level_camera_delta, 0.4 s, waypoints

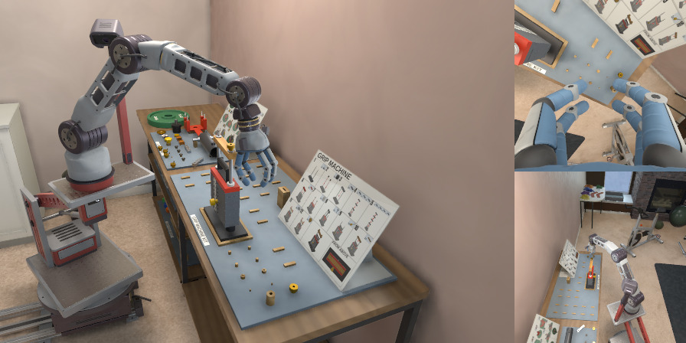R 20 493 947, 19 97 -12, 84 -23 -49, 37, tips 18 -26 147, 18 26 147, -18 26 147, -18 -26 147. Base. Camera 798, 2 44 90, 100 -4 0

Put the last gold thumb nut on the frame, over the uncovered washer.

R530561461482448500499t500500500i500500500m500500500r500500500 B500500500
